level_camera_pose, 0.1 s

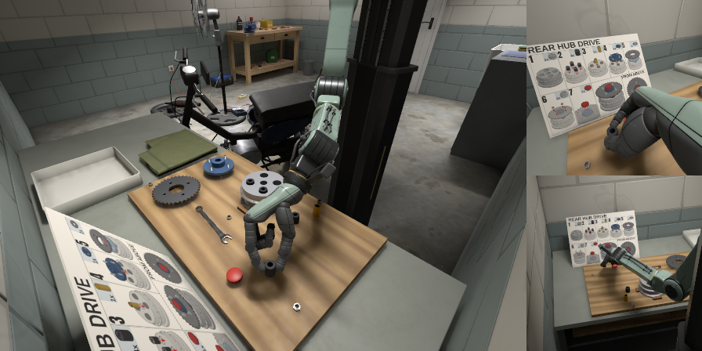R 5 437 326, 5 77 -64, -100 0 -7, 6, tips 20 38 148, 21 74 150, 8 52 83, -13 49 73. Base. Camera 534, -1 56 83, 100 2 0
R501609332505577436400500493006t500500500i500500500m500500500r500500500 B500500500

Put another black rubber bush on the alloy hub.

R503606343500577436400500501000t501510497i501490497m500500497r500501498
